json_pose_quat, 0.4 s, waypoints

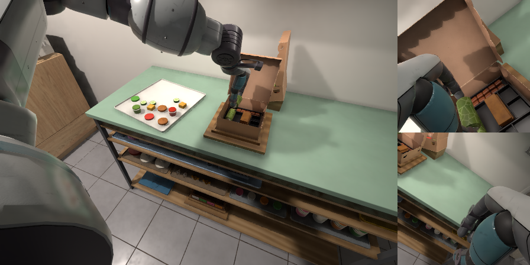R 522 -250 292, 1 0 -100, 93 37 0, 22, tips 21 36 153, 30 80 154, 6 79 154. L 765 371 143, -2 -2 -100, -96 -26 2, 38, tips 21 -18 153, 21 -96 155, 9 -56 80. Base. Head 44 44. Camera 217 56 539, 52 50 -69, 69 -72 0
{"right": {"position": [0.522, -0.250, 0.292], "rotation": [0.002, 0.559, 0.829, 0.001], "gripper": 0.022, "thumb": [0.021, 0.036, 0.153], "index": [0.030, 0.080, 0.154], "middle": [0.006, 0.079, 0.154]}, "left": {"position": [0.765, 0.371, 0.143], "rotation": [0.013, 0.795, -0.607, -0.001], "gripper": 0.038, "thumb": [0.021, -0.018, 0.153], "index": [0.021, -0.096, 0.155], "middle": [0.009, -0.056, 0.080]}, "base": [0.000, 0.000, 0.000], "head": [0.767, 0.767]}

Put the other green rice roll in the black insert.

{"right": {"rotation": [0.002, 0.559, 0.829, 0.002], "thumb": [0.021, 0.037, 0.153]}, "left": {"position": [0.776, 0.357, 0.140], "rotation": [0.013, 0.810, -0.586, -0.001], "gripper": 0.023, "thumb": [0.022, -0.024, 0.153], "index": [0.022, -0.090, 0.155]}, "head": [0.766, 0.766]}
